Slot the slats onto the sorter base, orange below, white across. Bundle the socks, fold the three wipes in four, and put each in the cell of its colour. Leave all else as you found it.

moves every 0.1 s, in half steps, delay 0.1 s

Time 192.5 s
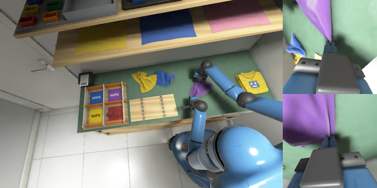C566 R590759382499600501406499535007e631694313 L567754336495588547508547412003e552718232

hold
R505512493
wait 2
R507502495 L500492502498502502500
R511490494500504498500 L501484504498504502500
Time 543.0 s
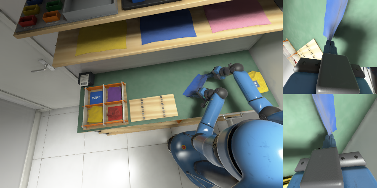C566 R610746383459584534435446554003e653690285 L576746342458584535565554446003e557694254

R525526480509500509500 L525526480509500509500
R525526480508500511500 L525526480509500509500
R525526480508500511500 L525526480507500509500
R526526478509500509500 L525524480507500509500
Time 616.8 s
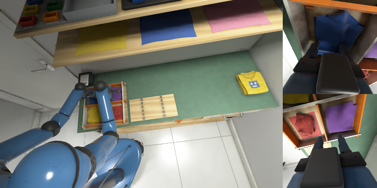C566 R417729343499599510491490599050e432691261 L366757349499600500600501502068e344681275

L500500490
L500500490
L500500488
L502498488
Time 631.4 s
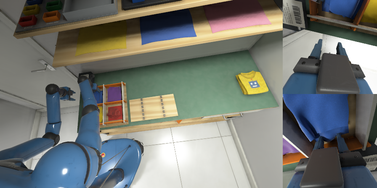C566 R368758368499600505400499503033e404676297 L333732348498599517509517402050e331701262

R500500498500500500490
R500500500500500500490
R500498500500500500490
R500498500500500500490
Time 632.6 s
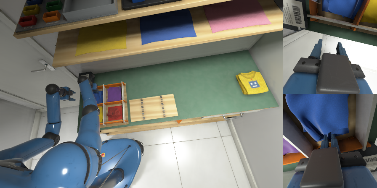C566 R368757368499600505400499503012e404676297 L333732348498599517509517402050e331701262

hold
hold
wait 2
R502500500499500504500 L508504501498500498500
R502498500499498508500 L516508504497500493500
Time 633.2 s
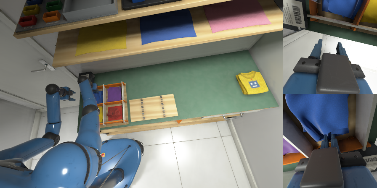C566 R368757368498600505400498503012e405676297 L334733348499599517509517402050e331700262

R504498501500498514500 L525512510498500490500
R504496501499498520500 L532516513496500487500
R504496499499498522500 L538518514494502487500
R504496501499498522500 L538518514494502485497
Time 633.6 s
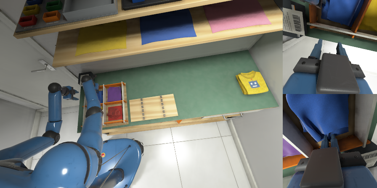C566 R369757368483598504401483501012e410681294 L342737351509599512510512401050e332699266

R506496499499498522500 L537518512494500485500
R504496499499498522500 L534516513494500485500
R504496499497498522500 L536518514494502485500
R504494501497498522500 L534516513496502485500
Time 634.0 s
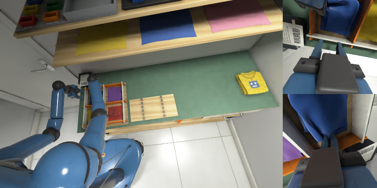C566 R370756368467594502406467500012e416684293 L350741354520598508510506401047e332697270

R504496501499500518500 L527512510496502489500
R502498500500500512500 L519508505497500491500
L510504501
R500498498 L502502500
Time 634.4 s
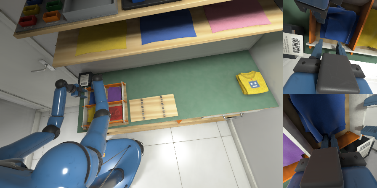C566 R370755368459591502409459500012e419686292 L353743355525597506510504401047e333696272

hold
hold
L504518503500500500497
L507538505
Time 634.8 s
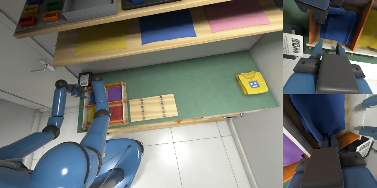C566 R370755368460591502409460500012e419686292 L354744355525597506510504401047e333696273

L507544507
L507542507500500500496
L507542507
L507538507
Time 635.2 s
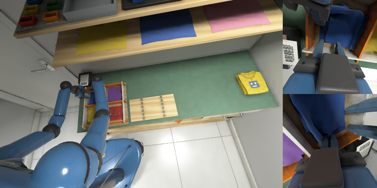C566 R370755368460591502409460500012e419686292 L355755357525597506510503401041e333695274

L505522505
L502506500
hold
hold
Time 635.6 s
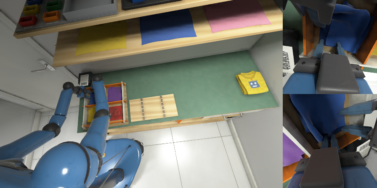C566 R371755368460591502409460500012e419686292 L356757358525597506510503401041e334694275

L499500496500500500491
L501500494500500500484
L501500492
L501500492500500500476
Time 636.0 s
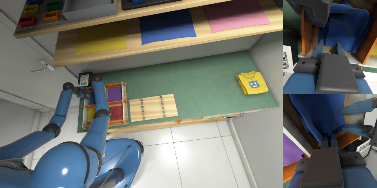C566 R371755368460591502409460500012e419686292 L356757356525597506510503401028e334695274

L501500492
L501500492500500500490
L501500492500500500492
L501500492500500500495
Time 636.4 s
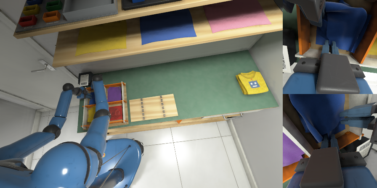C566 R370755368460591502409460500012e419686292 L356757355525597506510503401007e334696272

L501498494
L500498498500500500495
hold
hold
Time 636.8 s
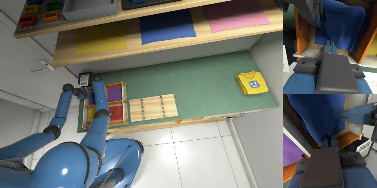C566 R370755368460591502409460500012e419686292 L356757354525597506510503401002e334696271

R500494500 L500496500
R500482500e500482502 L500482500e500482500
R500466500e500462502 L500464498e500464498
R500454500e500454502 L500454498e500456498
R500452498e500458500 L500454498e500458500
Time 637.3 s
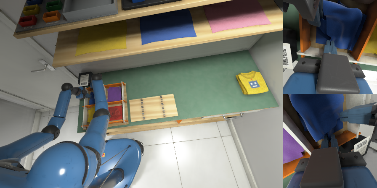C566 R370750368460591502409460500012e419679292 L356752354525597506510503401002e334690271

R500458498e500460500 L500460500e500460500
R500472500e500464502 L500472500e500466500
R500490500
hold
